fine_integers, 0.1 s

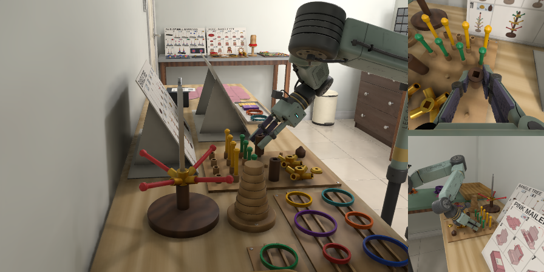R 415 -411 52, 71 -22 -67, -29 -96 1, 26. Base. Camera 1105 224 399, -57 -75 -34, -80 60 0
41543,-41066,5160,27332,-4025,12097,2638,0,0,0

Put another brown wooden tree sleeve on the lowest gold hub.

43110,-40281,8767,27339,-4022,12092,5,-1,1,0
